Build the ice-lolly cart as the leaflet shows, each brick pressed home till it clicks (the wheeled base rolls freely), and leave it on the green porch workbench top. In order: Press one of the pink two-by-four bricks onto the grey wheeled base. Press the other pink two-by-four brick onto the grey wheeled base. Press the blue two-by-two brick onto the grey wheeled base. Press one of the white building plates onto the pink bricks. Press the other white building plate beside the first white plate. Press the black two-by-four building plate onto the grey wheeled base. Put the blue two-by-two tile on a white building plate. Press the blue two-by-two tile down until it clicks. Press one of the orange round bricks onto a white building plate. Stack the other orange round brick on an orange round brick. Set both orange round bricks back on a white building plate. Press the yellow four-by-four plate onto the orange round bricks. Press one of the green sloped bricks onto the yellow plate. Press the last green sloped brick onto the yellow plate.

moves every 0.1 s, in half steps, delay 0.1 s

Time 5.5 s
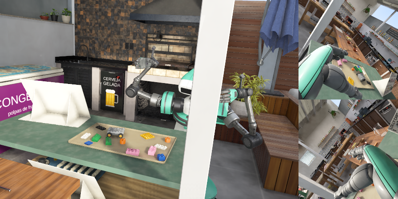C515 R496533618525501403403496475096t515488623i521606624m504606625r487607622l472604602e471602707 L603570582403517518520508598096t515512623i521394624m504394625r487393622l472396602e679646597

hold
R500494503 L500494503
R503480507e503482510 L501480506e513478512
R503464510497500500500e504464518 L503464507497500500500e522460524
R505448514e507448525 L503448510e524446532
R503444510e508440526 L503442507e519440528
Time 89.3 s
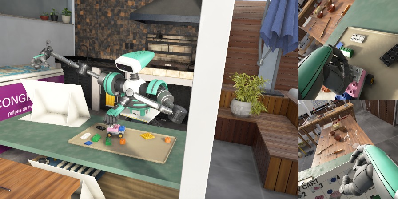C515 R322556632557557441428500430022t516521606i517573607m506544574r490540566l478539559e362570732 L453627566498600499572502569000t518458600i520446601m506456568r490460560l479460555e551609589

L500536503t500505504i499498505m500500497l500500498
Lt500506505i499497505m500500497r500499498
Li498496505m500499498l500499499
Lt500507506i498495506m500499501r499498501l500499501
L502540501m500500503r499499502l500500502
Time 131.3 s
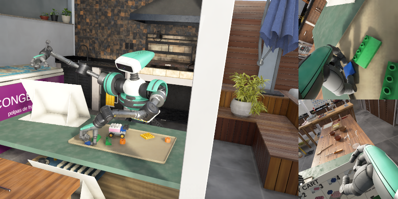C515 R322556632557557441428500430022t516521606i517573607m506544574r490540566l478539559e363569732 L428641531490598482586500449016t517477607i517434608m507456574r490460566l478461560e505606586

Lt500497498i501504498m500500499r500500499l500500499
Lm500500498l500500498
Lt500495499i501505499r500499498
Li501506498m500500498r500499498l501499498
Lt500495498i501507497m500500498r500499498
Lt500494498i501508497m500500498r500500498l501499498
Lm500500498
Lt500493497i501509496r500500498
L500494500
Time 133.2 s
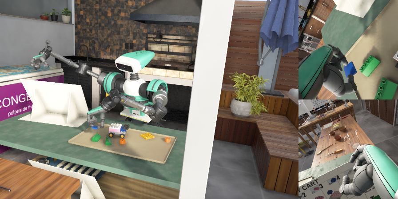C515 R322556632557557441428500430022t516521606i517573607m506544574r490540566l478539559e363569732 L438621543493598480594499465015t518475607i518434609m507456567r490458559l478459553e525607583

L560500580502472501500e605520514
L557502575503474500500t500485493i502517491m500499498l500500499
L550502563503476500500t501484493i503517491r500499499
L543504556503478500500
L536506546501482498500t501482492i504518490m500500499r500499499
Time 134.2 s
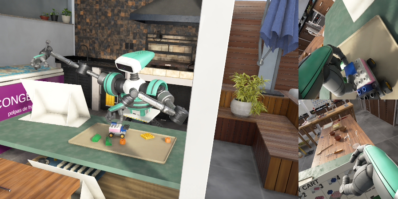C515 R322556632557557441428500430022t516521606i517573607m506544574r490540566l478539559e363569732 L456624566499598479600500495016t518475608i518434609m507455563r490457557l478458551e555610591

L500500500501500498500t501484493i503516492m500500499r500499499l501500499
Lt501489495i502512495m500499498r500499498
Lt500491495i501510495
Lr500500499
L496498499m500500501
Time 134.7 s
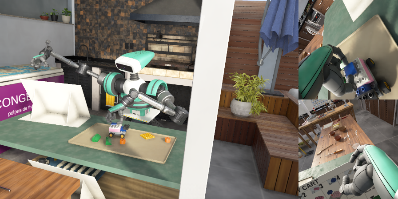C515 R322556632557557441428500430022t516521606i517573607m506544574r490540566l478539559e363569732 L456624566499598480600500495016t518475608i518434609m507454562r490457555l478458550e554610591

L491500499500498500500
L491500499500496500500
L494500498
L498502499
L500506500
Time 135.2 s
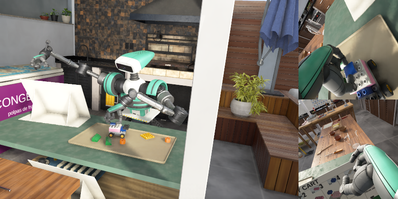C515 R322556632557557441428500430022t516521606i517573607m506544574r490540566l478539559e363569732 L455624566500598480600500497016t518475607i517434609m507454563r490457555l478458550e553611590

L500508500
L499506502
hold
Li502511495
Lt500489495i502513494
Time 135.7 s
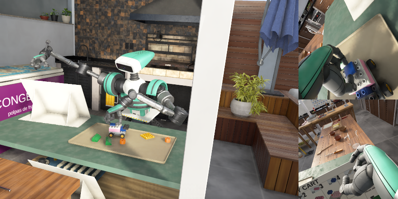C515 R322556632557557441428500430022t516521606i517573607m506544574r490540566l478539559e363569732 L454625566500598479600500497016t517475607i517433609m507454563r490457555l478458550e553611590

Lt501487494i503515492
L502502501t501484493i503517491r500500501
L502506501t501482492i504519490
L502512501t501481491i504520489
L500518500
L500522503
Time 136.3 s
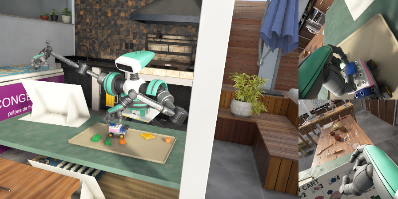C515 R322556632557557441428500430022t516521606i517573607m506544574r490540566l478539559e363569732 L454626566499598479600500497016t517475606i521433609m507454563r490457556l478458550e553611591

L502520501
L502520501
L502522501
L502524501
hold
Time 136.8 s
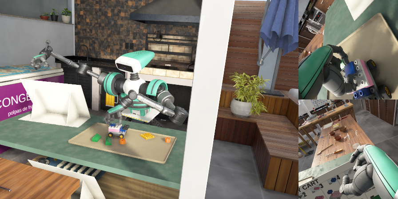C515 R322556632557557441428500430022t516521606i517573607m506544574r490540566l478539559e363569732 L454626566499598479600501497016t517475606i522433608m507454563r490457556l478458550e554611591

hold
L500524500
hold
hold
hold
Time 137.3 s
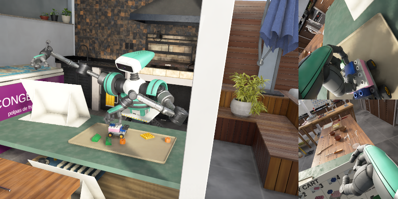C515 R322556632557557441428500430022t516521606i517573607m506544574r490540566l478539559e363569732 L454626566499598479600500497016t517475606i522433608m507454563r490457556l478458550e553611591

L501502498
L503502500
L502496501
L502488501
hold
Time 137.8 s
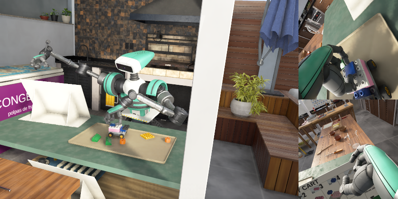C515 R322556632557557441428500430022t516521606i517573607m506544574r490540566l478539559e363569732 L455626566500598480600499497015t517475607i522434609m507454563r490457556l478458550e553611590

L500492500
hold
hold
hold
L500500500t502478488i500521487
L500502500t502481492i500520489
